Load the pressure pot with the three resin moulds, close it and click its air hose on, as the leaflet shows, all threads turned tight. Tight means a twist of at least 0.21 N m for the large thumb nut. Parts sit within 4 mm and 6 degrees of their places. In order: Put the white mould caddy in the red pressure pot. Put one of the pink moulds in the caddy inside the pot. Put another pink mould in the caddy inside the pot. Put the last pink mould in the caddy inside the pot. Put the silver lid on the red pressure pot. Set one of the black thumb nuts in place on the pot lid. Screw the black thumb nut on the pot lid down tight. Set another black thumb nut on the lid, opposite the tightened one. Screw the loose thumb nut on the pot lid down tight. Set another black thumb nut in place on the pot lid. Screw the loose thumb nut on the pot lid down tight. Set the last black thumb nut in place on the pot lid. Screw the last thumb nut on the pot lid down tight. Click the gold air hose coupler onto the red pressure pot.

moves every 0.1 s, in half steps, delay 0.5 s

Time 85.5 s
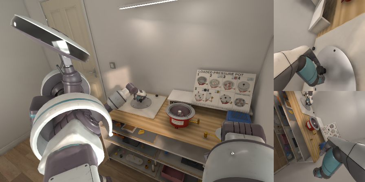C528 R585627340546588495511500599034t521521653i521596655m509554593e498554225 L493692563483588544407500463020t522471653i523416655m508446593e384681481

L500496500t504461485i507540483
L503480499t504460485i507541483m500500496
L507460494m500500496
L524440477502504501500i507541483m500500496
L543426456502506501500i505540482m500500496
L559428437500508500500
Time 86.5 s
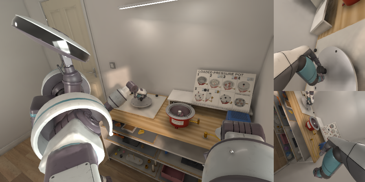C528 R585626341546588495511500599034t521521653i521596655m509554593e498554225 L497683559484588544406500465015t521468653i523418655m508446584e388680484

L569446426498510499500
L570446424500510500500
L572446425500510500500e580492488
L571448427500508500500
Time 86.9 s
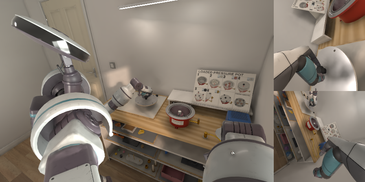C528 R585627341546588495511500599034t521521653i521596655m509554593e498554225 L511673545487588546404500471015t522468653i523418655m509446580e400679484

L569450426500508500500
L565460431500510500500
L562470434500510500500
L563484432498510499500
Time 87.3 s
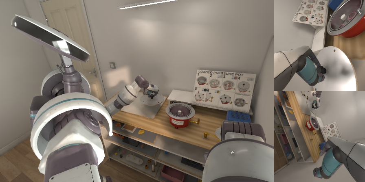C528 R585627341546588495511500599034t521521653i521596655m509554593e498554225 L525663531490588546402500478016t522468653i523418655m508445579e415678483

L570490424498510499500
L576496420500510500500
L579494417501510498500e553484486
L577498418501512498500e545476500
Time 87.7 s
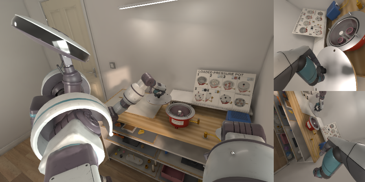C528 R585627341546588495511500599034t521521653i521596655m509554593e498554225 L539656517492588547401500484016t522468653i523418655m508445579e429675481

L574498419501512498500e544468515
L573500423498510499500e544466513
L567500427498510499500e544466515
L554498444498508499500e533468519
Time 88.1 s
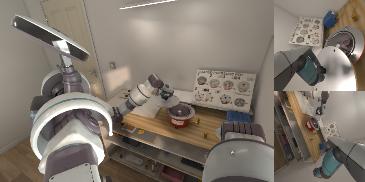C528 R585627341546588495511500599034t521521653i521596655m509554593e498554225 L552655504495588547401500490016t522468653i523418655m509445579e438674476

L537498459499506497500e523478513
L518494481
hold
hold
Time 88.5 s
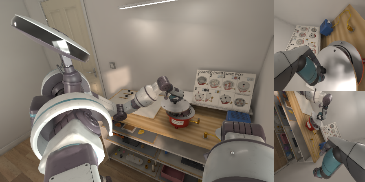C528 R585627341546588495511500599034t521521653i521596655m509554593e498554225 L567656488498588547400500497016t522468653i523418655m508445579e447668478

hold
hold
hold
L499494497
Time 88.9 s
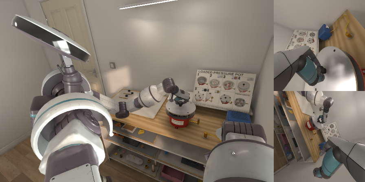C528 R585627341546589495511500599034t521521653i521596655m509554593e498554225 L575657481500588547400500500016t522468653i523418655m509445579e453664479

hold
L497494497
hold
hold
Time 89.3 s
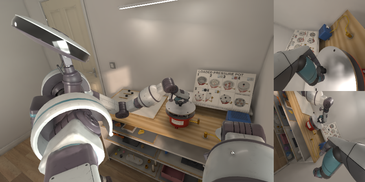C528 R585627341546589495511500599034t521521653i521596655m509554593e498554225 L574657482501588547400501500016t522468653i523418655m508445579e452664480

hold
L499496497501500503500
L498500495
L496502494502502501500
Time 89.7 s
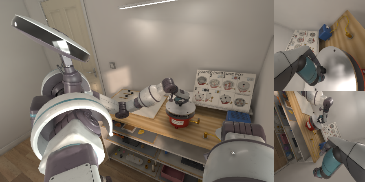C528 R585627341546588495511500599034t521521653i521596655m509554593e498554225 L574657481501588547400501500016t522468653i523418655m508445579e452664480

hold
L499496497502500501500
L499498497
L499504497
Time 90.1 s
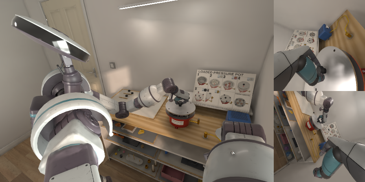C528 R585627341546588495511500599034t521521653i521596655m509554593e498554225 L574657481500588547400500500016t522468653i523418655m509445579e452664480

L499508497
L499506497
L499506497
L498506499
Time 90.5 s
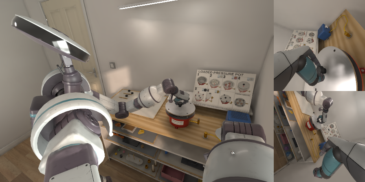C528 R585627341546588495511500599034t521521653i521596655m509554593e498554225 L574658481500588548400499501016t522468653i523418655m508445579e452664479

L498506499
L499506497
L499506497
L499506497
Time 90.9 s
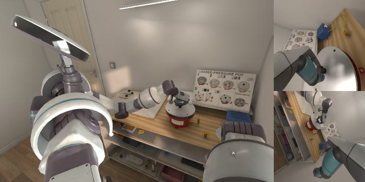C528 R585627341546589495511500599034t521521653i521596655m509554593e498554225 L574661481500588548400499501016t522468653i523418655m509445579e451665479

L499504497
L499506497
L499506497
L498506499
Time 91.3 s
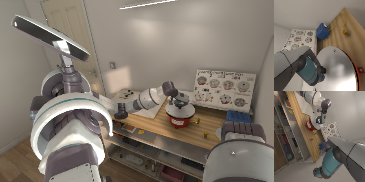C528 R585627341546589495511500599034t521521653i521596655m509554593e498554225 L574664481500588548400499501016t522468653i523418655m509445579e450666479

L498506499
L498508499
L499512497
L499494497
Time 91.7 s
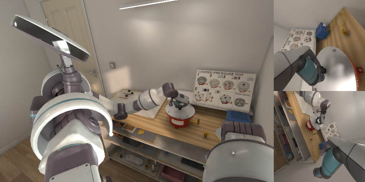C528 R585627341546589495511500599034t521521653i521596655m509554593e498554225 L574666481500588548400499501016t522468653i523418655m509445579e449667478

hold
L500494500
hold
hold
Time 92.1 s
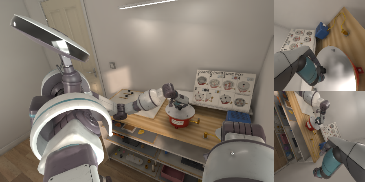C528 R585627340546588495511500599034t521521653i521596655m509554593e498554225 L574667481500588548400500501016t522468653i523418655m509445579e449667478

hold
L500500500t501479494i504522493
Lt499500500i500501500
Lt500501500i500499500
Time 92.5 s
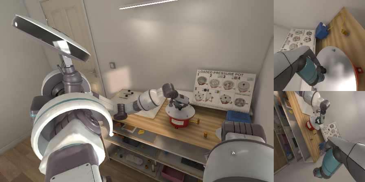C528 R585627341546589495511500599034t521521653i521596655m509554593e498554225 L574666481500588548400499501016t522468653i523418655m509445579e449667478

L498500499
Li500500499
Lt500501500i500500499
Lt500505500i499496500m500500501
Lt500508500i499492500m500501506
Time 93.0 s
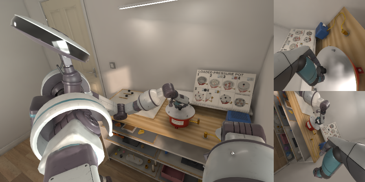C528 R585627340546588495511500599034t521521653i521596655m509554593e498554225 L574666481500588548400500501018t522469653i523417655m508445579e449667478

Lt500509500i499489500m500500507
Li499492500m500500508
Lt500503500i500497500m500500507
Lm500500506
L500488500
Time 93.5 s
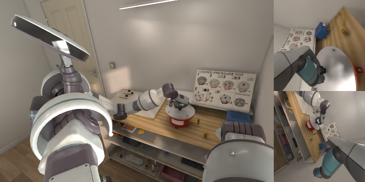C528 R585627340546588495511500599034t521521653i521596655m509554593e498554225 L574666481500588548400499501025t522474653i522412655m508445581e449667478

L499468502m500500502
L492452510498500499500t500499500
L479446522
L461456541496500500500
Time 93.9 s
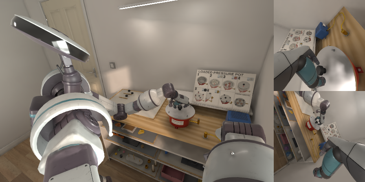C528 R585627340546588495511500599034t521521653i521596655m509554593e498554225 L574666481500588548400499501034t522480653i522404655m508446591e449667478

L445474558494500500500
L431496572491498501500
L425506576491498501500
L425510578491498501500
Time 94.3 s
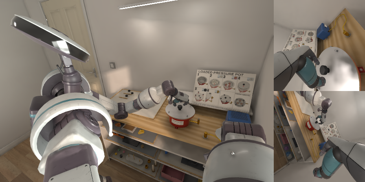C528 R585627340546588495511500599034t521520653i521596655m509554593e498554225 L572659483500588547400499501034t522479653i522405655m508446593e450665480

L422514579491500501500
L421516581491500501500
L419518582491498501500
L419516582491498501500
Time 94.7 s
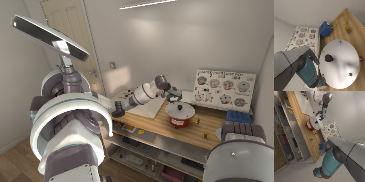C528 R585627341546588495510500599034t521521653i521596655m509554593e498554225 L559656495500590543400500500034t522479653i522405655m508446593e439666488

L418516584491498501500
L420516585491500501500
L421518583491500501500
L419518582491498501500
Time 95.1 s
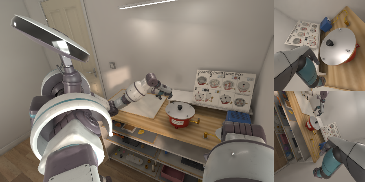C528 R585627340546588495510500599034t521520653i521596655m509554593e498554225 L545659509500593538400500500034t522479653i522405655m508446593e426667493

L420516580489498500500
L419516582491498501500
L421516583491500501500e431488512
L419518582491500501500
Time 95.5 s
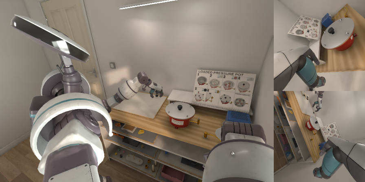C528 R585627340546588495510500599034t521521653i521596655m509554593e498554225 L527663527500595531400500500034t522479653i522405655m508446593e405667501

L419518582491498501500
L419518582491498501500
L421516583491498501500e448484508
L421516583492500499500e454484508
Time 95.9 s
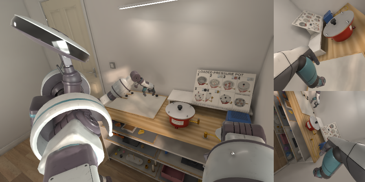C528 R585627340546588495510500599034t521520653i521596655m509554593e498554225 L510666544500597525400500499034t522479653i522405655m508446593e389664504

L420518580491500501500e458484507
L420518580491500501500
L420514580491498501500
L419518582491498501500
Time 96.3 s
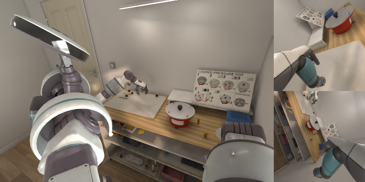C528 R585627340546588495510500599034t521520653i521596655m509554593e498554225 L494670560500598518400500499034t522479653i522405655m508446593e377661506

L419518582491498501500
L419518582491500501500
L420516580491500501500e489476517
L422516579493498502500
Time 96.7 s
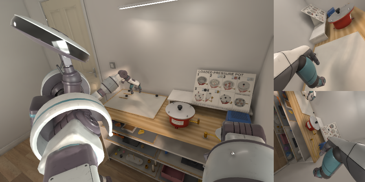C528 R585627340546588495510500599034t521520653i521596655m509554593e498554225 L478673576500599512400500499034t522479653i522405655m508446593e369657508

L425516576493498502500
L435512567494500500500
L450510551496500500500
L471506532
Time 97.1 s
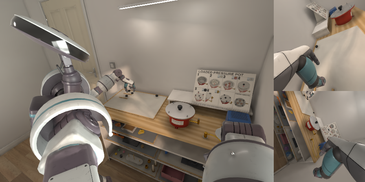C528 R585627340546588495510500599034t521521653i521596655m509554593e498554225 L463676590500600506400500498034t522479653i522405655m508446593e365653510

L489502513
hold
L501500498
hold
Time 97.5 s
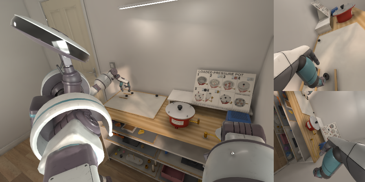C528 R585627340546588495510500599034t521521653i521596655m509554593e498554225 L448679605501600500400501498033t522479653i522405655m508446593e365647516

hold
hold
hold
hold
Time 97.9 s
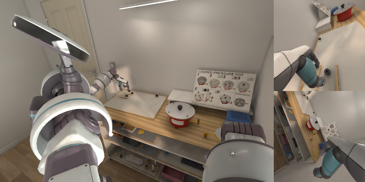C528 R585627340546588495511500599034t521520653i521596655m509554593e498554225 L446680607500600500400500498033t522479653i522405655m508446593e365646516

L502500501
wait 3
L506520496
L511542494
L513564490498500499500
L513568490
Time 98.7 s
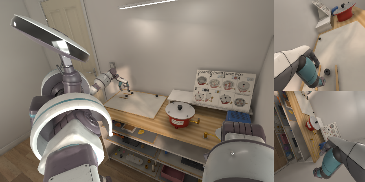C528 R585627340546588495511500599034t521521653i521596655m509554593e498554225 L447680607500600500400500498033t522479653i522405655m508446593e365646516

L510562491
L506548496
L503528499
hold
L500500500
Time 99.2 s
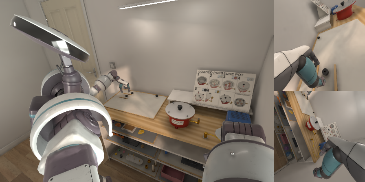C528 R585627340546588495511500599034t521521653i521596655m509554593e498554225 L449689606500600500400500498033t522479653i522405655m508446593e367650514

hold
R500500500
hold
hold
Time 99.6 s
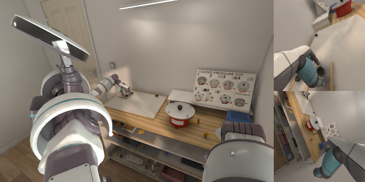C528 R585627340546588495511500599034t521521653i521596655m509554593e498554225 L450697605500600499400500498033t522479653i522405655m508446593e368652513

Lt500497500i500504500
Lt500495500i500505500
Li500505500
Lt500496500i501505500
Lt500496500i501505500
Li501505500
Lt499496500i500505500
Lt500496500i500505500
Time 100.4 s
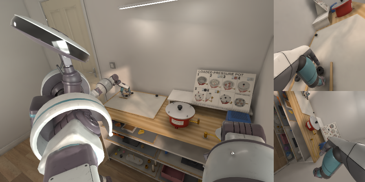C528 R585627340546588495511500599034t521521653i521596655m509554593e498554225 L450697605500600500400500498029t522476653i522408655m509446593e368652513

Lt500496500i500505500
Lt500496500i500505500
Lt500496500i501505500
Lt500498499i500502499
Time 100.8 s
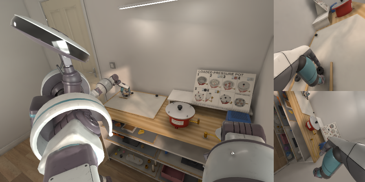C528 R585627340546588495511500599034t521521653i521596655m509554593e498554225 L450697605500600500400500498022t522472653i523413655m509446593e368652513

Lt500495499i501505499m500500498
Lt501491498i501508498m500501496
L501490496i501509498
L505472491t500490498i501510498m500500496
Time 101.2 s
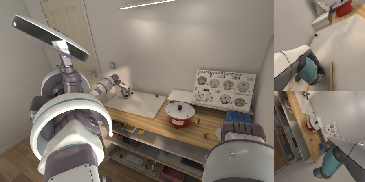C528 R585627340546588495511500599034t521521653i521596655m509554593e498554225 L450697605500600500400500498016t522468653i523419655m509446593e368652513

L520460476m500500496
L538464451m500500496
L557474425t501490498m500500496
L566476414
